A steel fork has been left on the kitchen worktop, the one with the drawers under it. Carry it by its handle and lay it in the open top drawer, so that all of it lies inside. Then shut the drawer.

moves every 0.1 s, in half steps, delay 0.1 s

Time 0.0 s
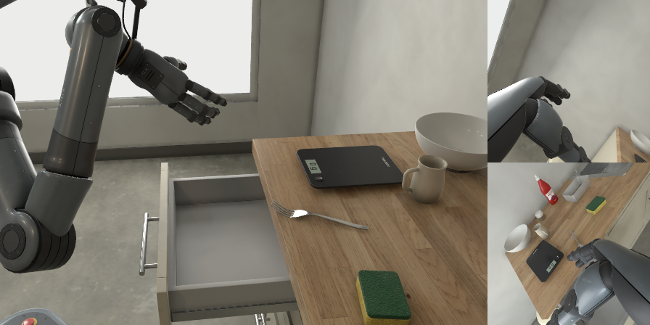C532 R480588458549546574561543433096t517487622i529606624m506607625r482607621e423622385 L409574583584536458450516415096t517513622i529394624m506393625r482393621e277599573

hold
Rm500498500
Rm500481499r501490501
Rm500456486r504458495
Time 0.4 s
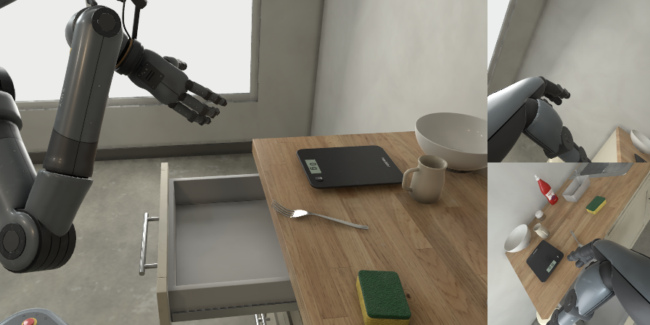C532 R480588458549546574561543433096t517487622i529606624m506601625r482604621e423622385 L409574583584536458450516415096t517513622i529394624m506393625r482393621e276599573

Ri500499500m500445464r505437468
Rm500460458r503450449
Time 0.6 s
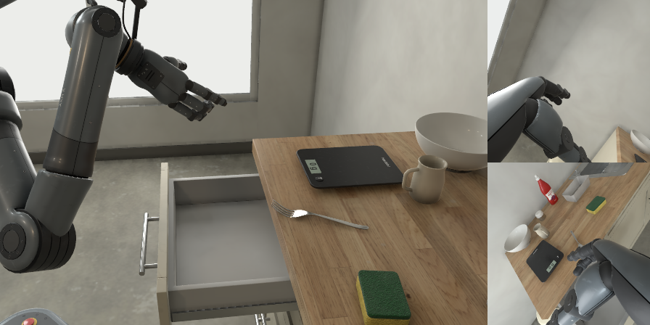C532 R480588458549546574561543433079t517487622i529605624m506561609r486562613e423622385 L409574583584536458450516415096t517513622i529394624m506393625r482393621e277599573

Rm500483470r501478455
hold
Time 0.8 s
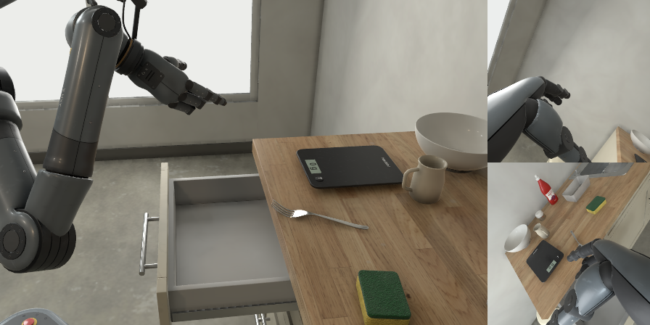C532 R480588458549546574561543433071t517487622i529605624m506545582r487540575e423622385 L409574583584536458450516415096t517513622i529394624m506393625r482393621e277599573

Rm500498494r500500492
Ri500499501m500499495
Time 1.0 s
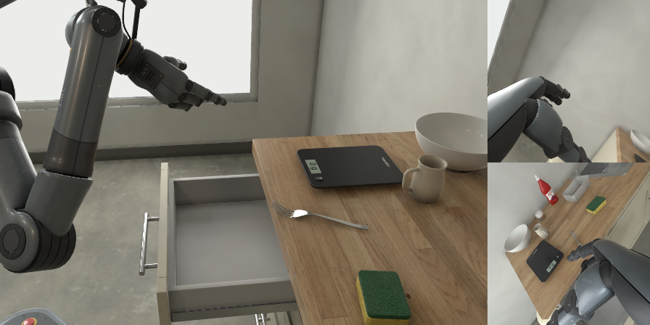C532 R480588458549546574561543433071t517487622i529605624m506544578r487540568e423622385 L409574583584536458450516415096t517513622i529394624m506393625r482393621e277599573

R511508497498504504500t500506502i499489502e499488490
R527522492496512507500t500511502i498484500e499470477
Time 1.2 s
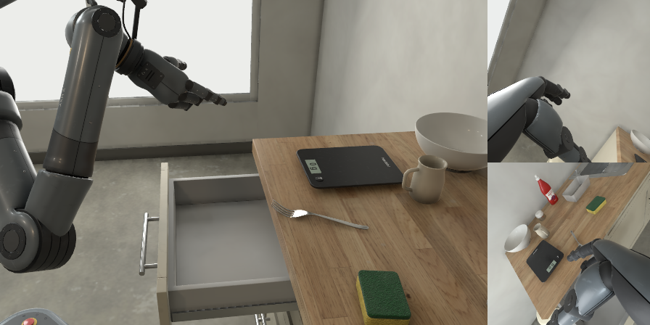C532 R481589458549547573560543432067t517488622i529602625m506543575r487540567e423621384 L409574583584536458450516415096t517513622i529394624m506393625r482393621e277599573

R545538488494520511500t500512501i499487498e499446463
R560550485490524515500t500511499i499490492e507420458
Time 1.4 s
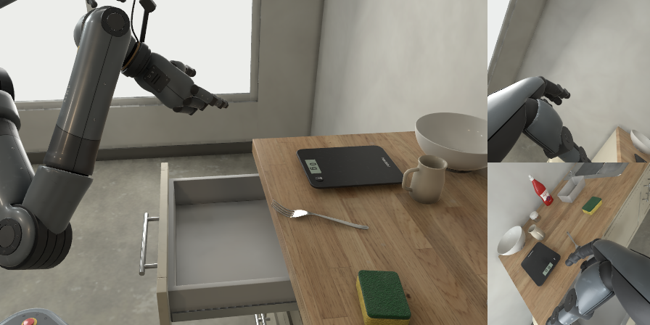C532 R486593457552550569553544427052t517497624i527589624m506543575r487540567e423616381 L409574583584536458450516415096t517513622i529394624m506393625r482393621e277599573

R567554481489528517500t500510494i499489486e520420475
R569556481489530517500t500512487i499489487e531442496
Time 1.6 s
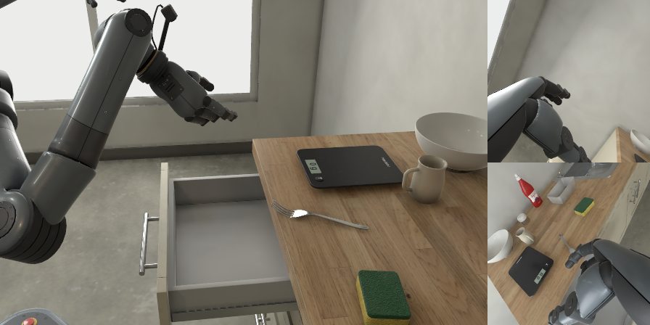C532 R494599454556557561542544421042t517504622i527582617m506543575r487540567e425607377 L409574582584536458450516415096t517513622i529394624m506393625r482393621e277599573

R569554482489530517500t500511485i499490492
R564552482489530517500t500510490i499490498
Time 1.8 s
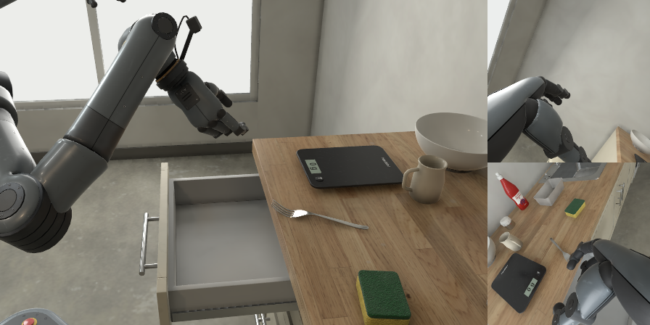C532 R502606452558563552530543415030t517513612i527575609m506543575r487540567e429602379 L409574583584536458451516415096t517513622i529394624m506393625r482393621e277599573

R552544483491530518500t500510496i499495500e541440517
R541536483491530518500t500510499i500495500e537424515
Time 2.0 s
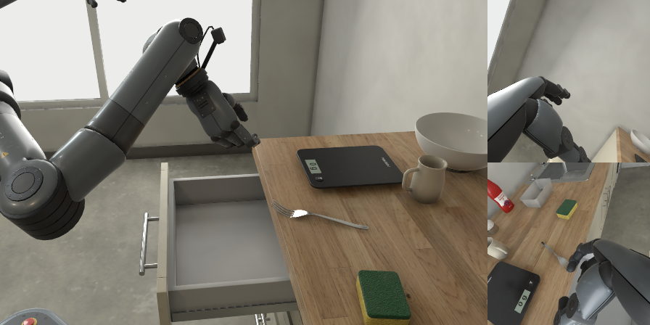C532 R508611450559568543517541410021t517518608i526570609m506543575r487540567e434596381 L409574583584536458451516415096t517513622i529394624m506393625r482393621e276599573

R531532485489530517500t500504499i499494498m500500499r500500499e536422522
R525528486488528518500t500498500i500498500m500501500r500501500e535430532
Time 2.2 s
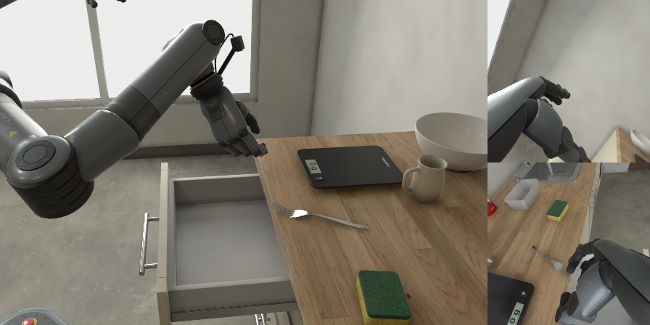C532 R511615448559574533504538408015t517524608i526567609m506543574r487540566e438587383 L409574582584536458451516415096t517513622i529394624m506393625r482393621e277599573

R523524487488528518500t500501500
R521522486489530517500t500503500m500500501r500500501
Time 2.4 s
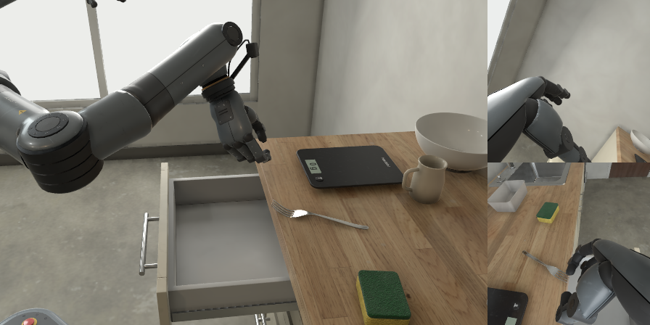C532 R514618446556579523491533406017t517522608i526566609m506544575r487541567e442580388 L409574583584536458451516415096t517513622i529394624m506393625r482393621e276599573

R518522487491528516500t501503499i500497499r500499500
R516520488491526516500t500502500i500501500e526460544
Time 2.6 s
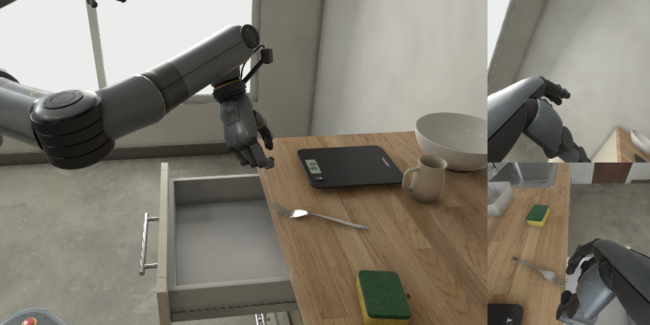C532 R516621445553583513478529407013t517525608i526566609m506544575r487540567e445574393 L409574583584536458451516415096t517513622i529394624m506393625r482393621e276599573

R515514485491526516500i500501500e526480541
R513512484491524513500
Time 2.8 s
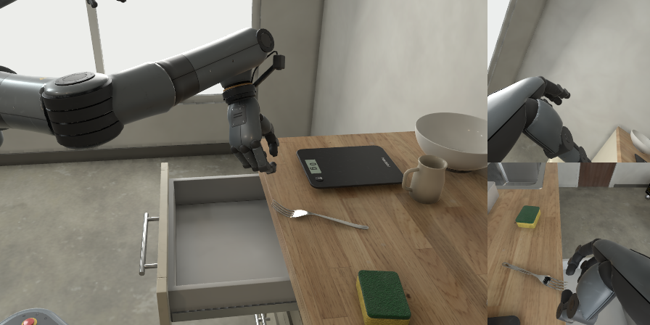C532 R517622443549587505467524409013t517525608i526567609m506544575r487540567e448572397 L409574583584536458451516415096t517513622i529394624m506393625r482393621e277599573

R511514488491522513500e526524532
R509516491492522514500e524530531
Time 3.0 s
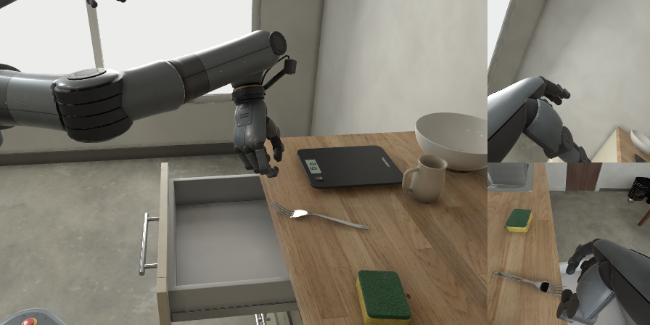C532 R519624441545589498458519411013t517526608i526567609m506544575r487540567e451574401 L409574583584536458451516415096t517513622i529394624m506393625r482393621e277599573

R509518496492522514500e523512537
R508516493491522513500e521492541
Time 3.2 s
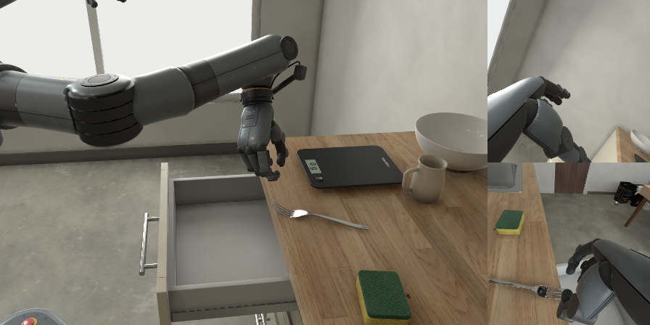C532 R519626440539592492450514415013t517526608i526567609m506544575r487540567e453576405 L409574582584536458450516415096t517513622i529394624m506393625r482393621e277599573

R508512493492520511500e518482539
R507512490493520512500e517478541
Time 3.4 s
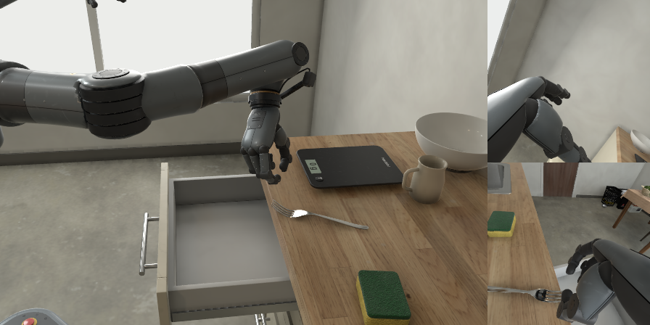C532 R520628439534593486443509419013t517526608i526567609m506544575r487540567e455574409 L409574583584536458451516415096t517513622i529394624m506393625r482393621e277599573

R506512489494520511500e515478540
R506510489493516508500e514482537
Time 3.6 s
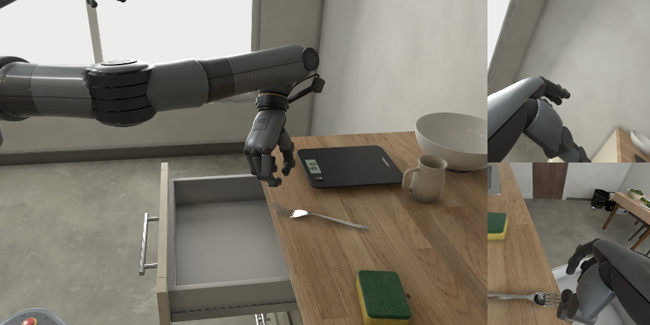C532 R521629438529594481436504423013t517526608i526567609m506544575r487540567e457571414 L409574583584536458451516415096t517513622i529394624m506393625r482393621e276599573

R504504493494510506500e509492525
R502500496e503496511
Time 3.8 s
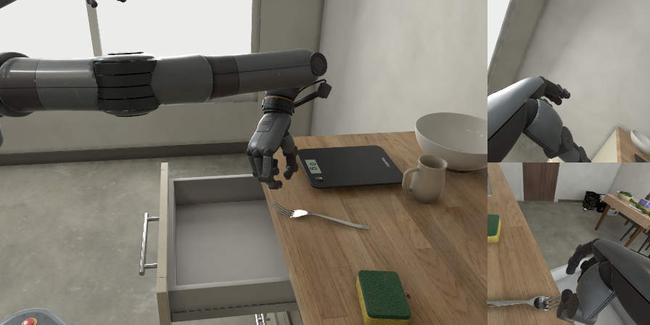C532 R521630437526594478433501426013t517526608i526567609m506544575r487540567e458570417 L409574583584536458451516415096t517513622i529394624m506393625r482393621e277599573

hold
R498500499500500500500
